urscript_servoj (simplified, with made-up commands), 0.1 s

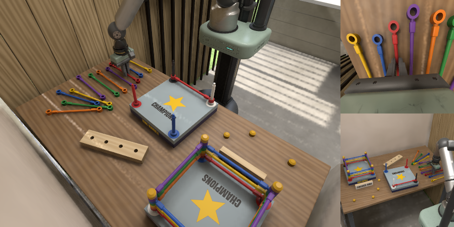R joints 13 52 -15 93 19 38 53, 555 -219 13, -1 0 -100, 100 -1 -1, 8. Torso joints 506. Base. Camera 1035 531 654, -49 -46 -74, -67 74 -2
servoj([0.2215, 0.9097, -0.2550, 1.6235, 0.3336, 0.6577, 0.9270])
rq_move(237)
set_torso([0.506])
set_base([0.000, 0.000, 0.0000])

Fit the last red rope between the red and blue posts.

servoj([0.2236, 0.8961, -0.2501, 1.6277, 0.3207, 0.6642, 0.9373])
rq_move(255)
set_torso([0.505])
